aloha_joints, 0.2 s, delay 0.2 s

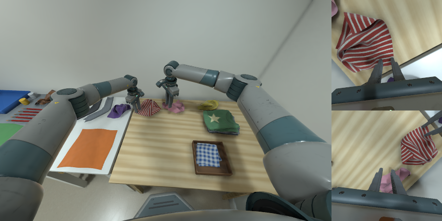R joints 81 22 -85 80 82 -88 -55, 692 -92 122, 1 5 -100, 93 38 2, 28. L joints 79 15 -98 52 -92 75 -84, 765 144 18, 0 0 -100, -85 53 0, 28. Torso joints 734. Base. Camera 137 -9 659, 68 -8 -73, -11 -99 0
[1.385, 0.260, -1.708, 0.908, -1.603, 1.314, -1.462, 0.22, 1.412, 0.385, -1.479, 1.391, 1.438, -1.528, -0.959, 0.22, 0.734, 0.000, 0.000, 0.000]

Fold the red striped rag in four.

[1.375, 0.253, -1.709, 0.889, -1.606, 1.305, -1.472, 0.22, 1.412, 0.385, -1.479, 1.390, 1.438, -1.528, -0.960, 0.22, 0.734, 0.000, 0.000, 0.001]
